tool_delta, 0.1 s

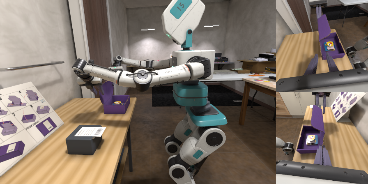R -220 252 1171, -15 71 -69, -97 4 26, 2. L -255 242 887, 9 70 70, 100 -3 -9, 34. Base. Camera 1206, -1 27 96, 100 4 0

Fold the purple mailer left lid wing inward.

R500500500500500500499 L500497515499500501466 B500500500
